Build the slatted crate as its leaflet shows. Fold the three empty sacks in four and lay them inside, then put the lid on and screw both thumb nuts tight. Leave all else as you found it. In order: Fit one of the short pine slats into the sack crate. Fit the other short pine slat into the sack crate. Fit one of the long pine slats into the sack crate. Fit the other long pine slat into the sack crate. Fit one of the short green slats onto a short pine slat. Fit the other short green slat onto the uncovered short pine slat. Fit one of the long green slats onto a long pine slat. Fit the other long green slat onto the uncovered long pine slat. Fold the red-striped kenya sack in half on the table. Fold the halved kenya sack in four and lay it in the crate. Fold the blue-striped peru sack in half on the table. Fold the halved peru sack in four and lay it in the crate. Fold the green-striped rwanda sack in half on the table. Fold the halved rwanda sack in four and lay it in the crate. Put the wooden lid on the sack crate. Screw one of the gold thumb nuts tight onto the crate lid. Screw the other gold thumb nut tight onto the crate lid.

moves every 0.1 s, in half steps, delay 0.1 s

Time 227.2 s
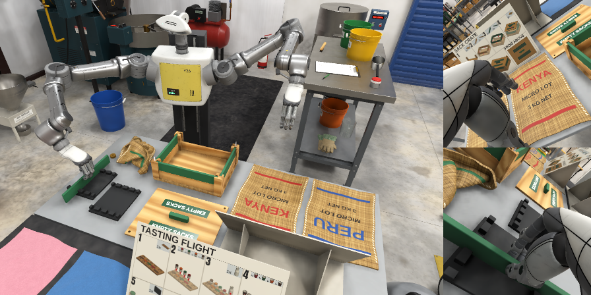C537 R361717487503600498594496465005t517539634i525559636m506560635r489561631e316641583 L574662517499600500527500596104t509510633i525388635m506387635r489387631e595603638

R515488509t502520493
R515482509t501520493e540522442
R516480512t501520493i497486494r500498499e538518444
R516476512t501520493
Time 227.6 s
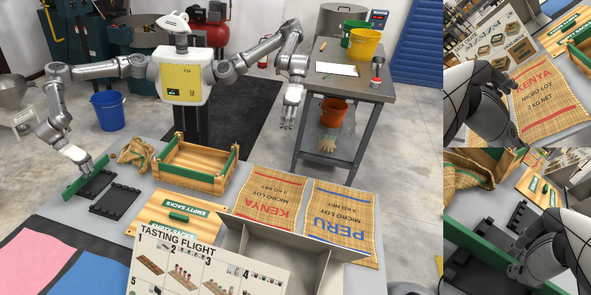C537 R361715486503600498594496465005t517539634i525559636m506560635r488561631e317640583 L574662517499600500527500596104t509510633i525388635m506387635r489387631e595603638

R516468512t501520493
R519456512t501520493
R519444512t501520493r500499500
R520440513t501520493
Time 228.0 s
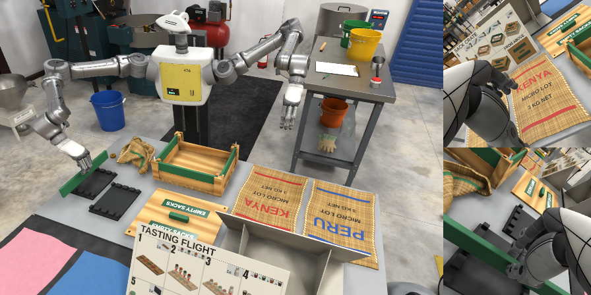C537 R361710486503600498594496465005t517539634i525559636m506560635r488561631e316637584 L574662517499600500527500596104t509510633i525388635m506387635r489387631e595602638

R528442516502500501500t501520493e538496448
R542446517502508501500t501520493r500498499
R561454522500516503500t501520493
R578462527500524503500t501520493
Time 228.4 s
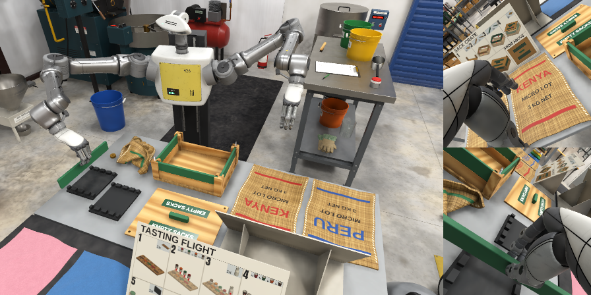C537 R364696487503600498592496462005t517539634i525559636m506560635r488561631e316630586 L574662517499600500527500596104t509510633i525388635m506387635r489387631e595603638

R586468529502528501500t501520493
R589470529502530501500t501520493r500499500e538478451
R586470529502532501500t501520493
R586470529500532503500t501520493
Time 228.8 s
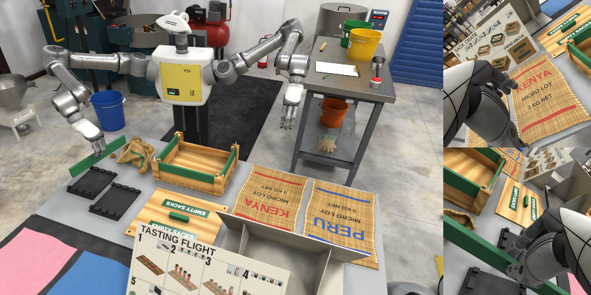C537 R381689492502600499583498445005t517539634i525559636m506560635r488561631e317622589 L574662517499600500527500596104t509510633i525388635m506387635r489387631e595603638

R588472530502530501500t501520493r500498499
R588476530502530501500t501520493
R588484533502532501500t501520493
R587490537502532501500t501520493
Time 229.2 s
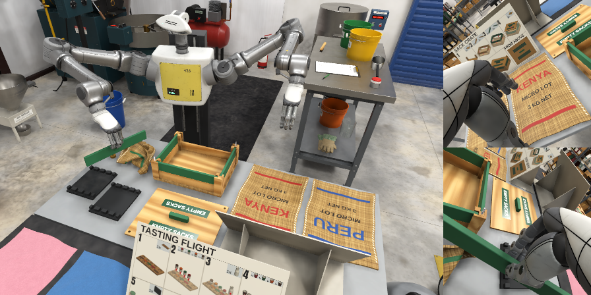C537 R399683498500600500569500428005t517539634i525559636m506560635r488561631e321613587 L574662517499600500527500596104t509510633i525388635m506387635r489387631e595602638

R589496539500530500500t501520493
R589500541500530500500t501520493e560506423
R591502543501530498500t501520493e567508420
R591502543501530498500t501520493e575506419
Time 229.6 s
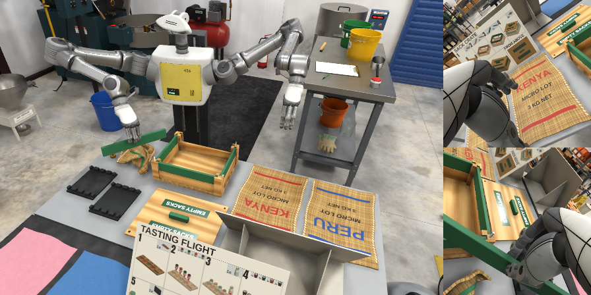C537 R417681505500600500551500414005t517539634i525559636m506560635r488561631e328611579 L574662517499600500528500596104t509510633i525388635m506387635r489387631e595602638

R589502541501530498500t501519493
R589502541502530501500t501519493
R591502540502530501500t501519493r500499500
R592500541500530500500t501519493e605500432
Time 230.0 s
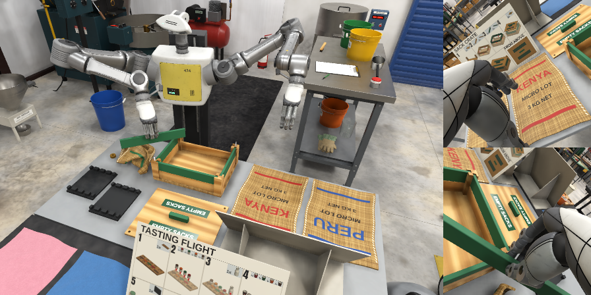C537 R432681512501600500534500406005t517539634i525559636m506560635r488561631e342608567 L574662517499600500528500596104t509510633i525388635m506387635r489387631e595602638

R591500543501530498500t501519493
R591500543503530500500t500519493
R591500543502530501500t500519493r500498499
R591500543500530500500t500519493
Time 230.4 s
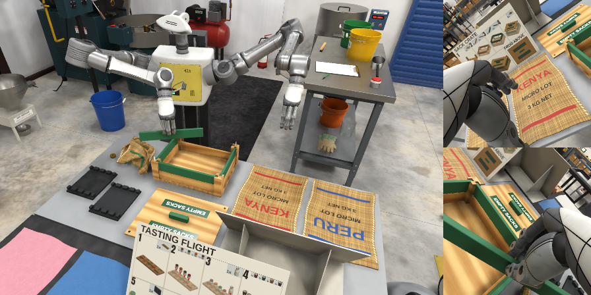C537 R453681520501600501510501400005t517539634i525559636m506560635r488561631e365603556 L574662517499600500527500596104t509510633i525388635m506387635r489387631e595603638

R591500543500530500500t500519493i497486494e613506471
R589500541500530500500t500519493e610508479
R588498543500528500500t500519493e603516484
R582502541501526498500t500519493e593524488
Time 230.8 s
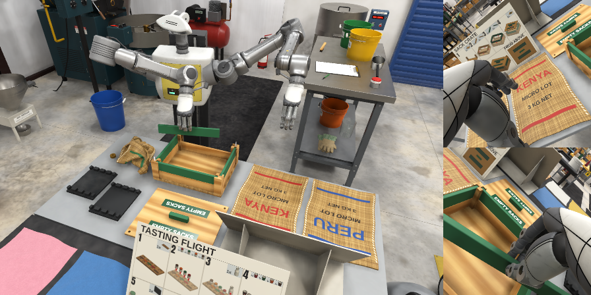C537 R469682527500600500490500400005t517538634i525559636m506560635r488560631e392599553 L574662517499600500528500596104t509510633i525388635m506387635r489387631e595602638

R570508534501520498500t500519493r501499500e571528489
R554516529501514498500t500519493
R532520520t500519493
R516524512t500519493
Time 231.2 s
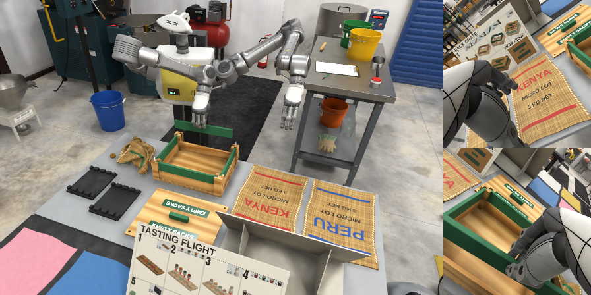C537 R486683535501600501472501404005t517538634i524559636m506560635r489561631e412599554 L575662517499600500528500596104t509510633i525388635m506387635r489387631e595602638

R505524506t500519493
R502522507t500519493
R501516506t500519493
R501510506t500519493
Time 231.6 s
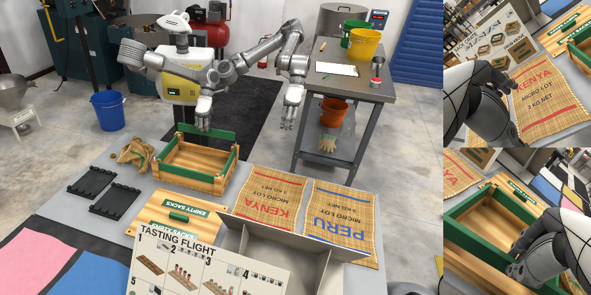C537 R488688535501600501472501404005t517539634i524559636m506560635r489561631e415602553 L574662517499600500528500596104t509510633i525388635m506387635r489387631e595602638

Rt500519493
Rt500519493
Rt500519493
Rt500519493
Rt500519493
R502500504500502500500t500519493
R502502504t500519493
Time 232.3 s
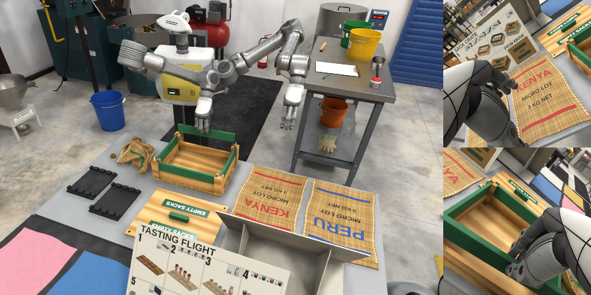C537 R488689535501600501472501404005t517539634i524559636m506560635r489561631e416603552 L575662517499600500527500596104t509510633i525388635m506387635r489387631e595602638

R502504507500502500500t500519493
R502506507500502500500t499519493
R502506504500504500500t499519493
R502506504t499519493
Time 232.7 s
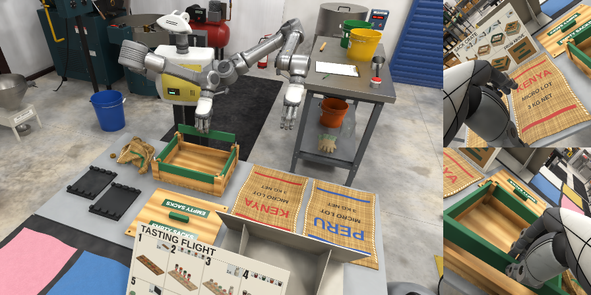C537 R488690536501600500471501404005t517538634i524559636m506560635r489561631e416603552 L575662517499600500528500596104t509510633i525388635m506387635r489387631e595602638

R502506504501504498500t499519493
R501508506501504498500t499519493
R501506506t499519493
R504506505500502500500t499519493
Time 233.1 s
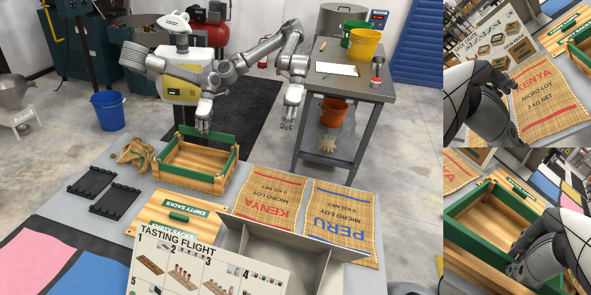C537 R488691535501600501468501405005t517538634i524559636m506560635r489561631e417604552 L575662517499600500528500596104t509510633i525388635m506387635r489387631e595602638

R504504505500504500500t499519494
Rt499519494
Rt499519493
Rt499519493
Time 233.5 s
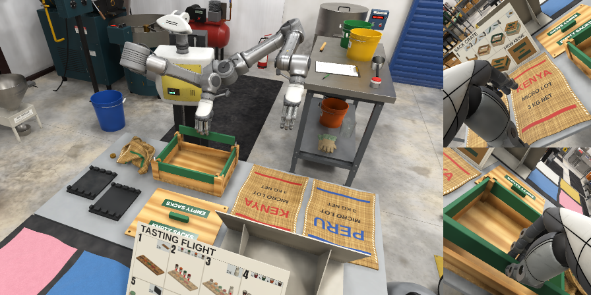C537 R489692535501600501466501406005t516538635i524559636m506560635r489561631e418605552 L575662517499600500528500596104t509510633i525388635m506387635r489387631e595602638

Rt499519493
Rt499519493r499498499
Rt499519493
Rt499519493
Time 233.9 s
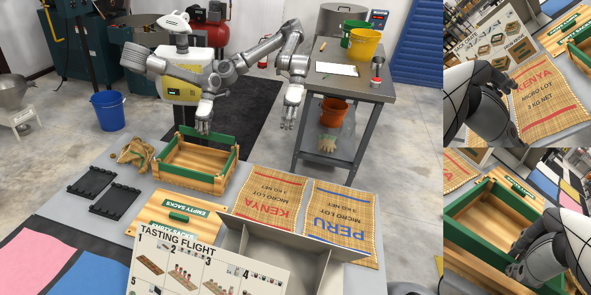C537 R489692535501600501466501406005t517538635i524559636m506560635r489560631e418605552 L575662517499600500527500596104t509510633i525388635m506387635r489387631e595602638

R499502507t499519493r500499500
Rt499519493
R501500508t499519493
Rt499519493
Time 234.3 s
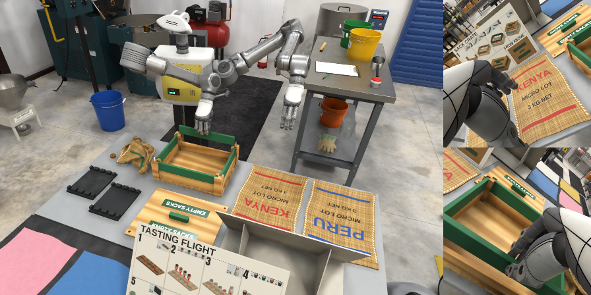C537 R488692536501600501466501406005t517538634i524559636m506560635r488560631e418605552 L575662517499600500528500596104t509510633i525388635m506387635r489387631e595602638

Rt499519493
Rt499519494
Rt499519494
Rt499519494
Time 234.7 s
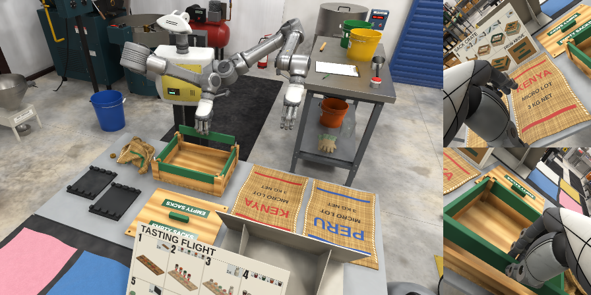C537 R488692536501600501466501406005t516538635i524559636m506560635r488560631e418605552 L575662517499600500528500596104t509510633i525388635m506387635r489387631e595602638

R500500503t499519493
R500502503503500500500t498519493r500498499
R502502504t498519493
R502500504t498519493
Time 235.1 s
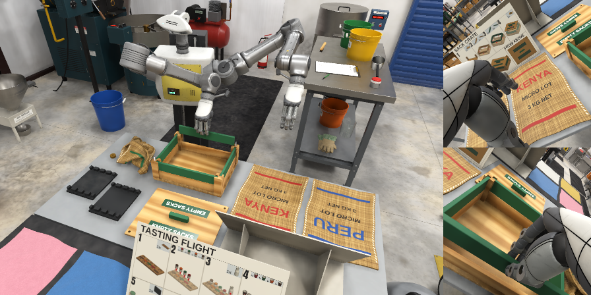C537 R488692536501600501466502406005t516538635i524559636m506560635r488560631e417605551 L575662517499600500528500596104t509510633i525388635m506387635r489387631e595602638

R502500504500498500500t498519493r500499500
Rt498519494
Rt498519494
Rt498519494r500498499
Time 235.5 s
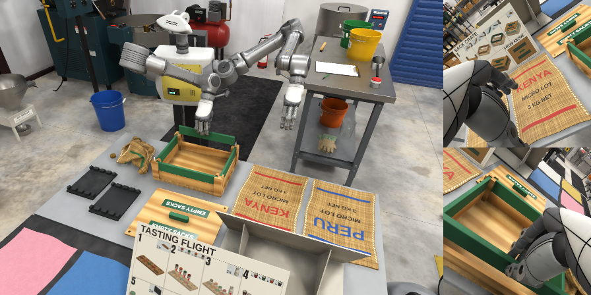C537 R488693535501600502467502405005t516538635i524559635m506560635r488560631e417605551 L575662517499600500528500596104t509510633i525388635m506387635r489387631e595602638

Rt498519493
Rt498519493
Rt498519493r500499500
R501500506501502498500t498519493
